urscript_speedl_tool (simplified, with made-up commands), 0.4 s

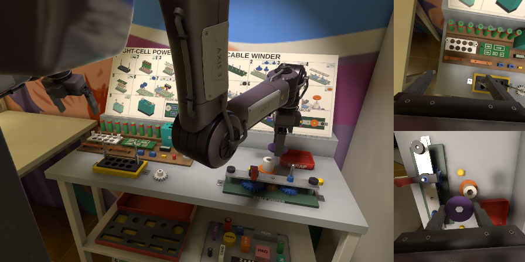R 244 350 628, 0 100 -1, 24 1 97, 57. L -380 273 730, 7 94 34, 98 0 -19, 110. Base. Camera 457, 0 43 90, 100 -1 0

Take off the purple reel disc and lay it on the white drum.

right: speedl(in_tool([0.034, 0.062, 0.120, 0.00, 0.00, 0.00]), a=5)
right: rq_move(146)
left: speedl(in_tool([0.000, 0.000, 0.000, 0.00, 0.00, 0.00]), a=5)
left: rq_move(0)
set_base([0.000, 0.000, 0.000])
